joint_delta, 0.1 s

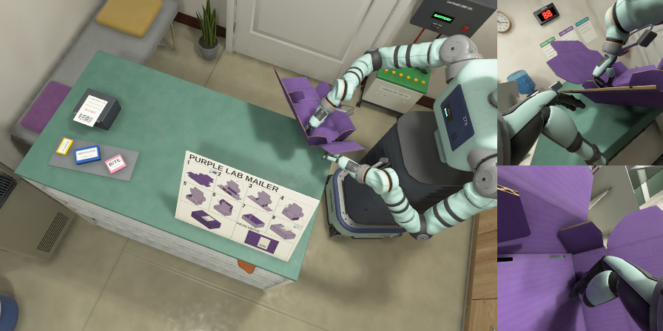R joints 45 32 -37 102 61 -79 29, 534 -67 908, 17 -1 -98, 70 71 12, 0, tips 8 40 101, 16 25 97, 2 42 105. L joints 20 17 -11 126 60 -90 40, 457 90 956, 16 -38 -91, -87 39 -31, 81, tips 13 11 103, 24 -76 107, 3 -90 105. Torso joints 265. Base. Camera 872 575 2101, -8 -38 -92, -100 1 8

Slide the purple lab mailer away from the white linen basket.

R500501500502502498501500t509525486i500497498m503488494 L560518471474550372595500t500499500i497489498m500500500
